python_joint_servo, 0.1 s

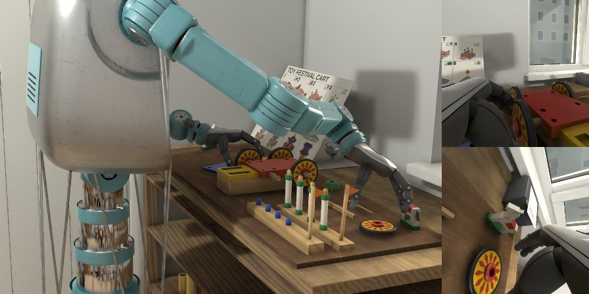R joints 54 36 -68 80 13 -94 62, 527 -374 833, -26 -46 -85, 87 -50 1, 95, tips 15 -8 124, 21 102 125, 4 101 125. L joints -8 14 -8 104 65 -29 -13, 434 118 825, 27 -71 -65, -94 -4 -34, 71, tips 15 -3 124, 21 -92 125, 4 -87 125. Torso joints 336. Base. Camera -366 -1599 1307, 38 90 -23, 92 -38 2
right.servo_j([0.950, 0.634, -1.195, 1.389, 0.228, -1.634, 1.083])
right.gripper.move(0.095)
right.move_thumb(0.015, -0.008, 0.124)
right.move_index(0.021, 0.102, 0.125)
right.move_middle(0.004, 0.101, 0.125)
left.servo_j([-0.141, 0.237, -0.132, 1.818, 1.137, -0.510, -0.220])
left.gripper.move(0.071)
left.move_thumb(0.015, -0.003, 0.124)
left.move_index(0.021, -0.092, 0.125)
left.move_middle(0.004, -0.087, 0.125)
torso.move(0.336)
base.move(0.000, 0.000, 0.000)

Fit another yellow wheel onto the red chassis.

right.servo_j([0.951, 0.635, -1.194, 1.391, 0.229, -1.635, 1.082])
right.move_index(0.021, 0.101, 0.125)
right.move_middle(0.004, 0.102, 0.125)
left.servo_j([-0.138, 0.205, -0.153, 1.823, 1.072, -0.505, -0.187])
left.gripper.move(0.056)
left.move_thumb(0.016, -0.022, 0.124)
left.move_index(0.020, -0.077, 0.125)
left.move_middle(0.005, -0.084, 0.124)
